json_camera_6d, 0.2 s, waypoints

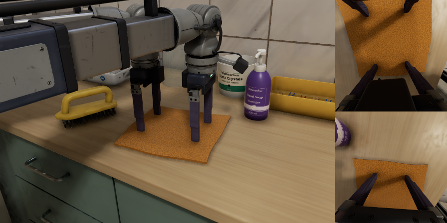R 79 35 705, 5 90 44, -40 42 -81, 80. L -46 15 757, 4 90 44, -40 42 -81, 80. Camera 368, -4 -90 -44
{"right": {"position": [0.079, 0.035, 0.705], "rotation": [0.914, 0.138, -0.381, -0.402, 0.418, -0.815], "gripper": 0.080}, "left": {"position": [-0.046, 0.015, 0.757], "rotation": [0.916, 0.140, -0.376, -0.398, 0.422, -0.815], "gripper": 0.080}}

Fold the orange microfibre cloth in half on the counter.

{"right": {"position": [0.079, 0.039, 0.707], "rotation": [0.914, 0.138, -0.381, -0.402, 0.418, -0.815], "gripper": 0.080}, "left": {"position": [-0.045, 0.020, 0.759], "rotation": [0.916, 0.140, -0.376, -0.398, 0.422, -0.815], "gripper": 0.080}}
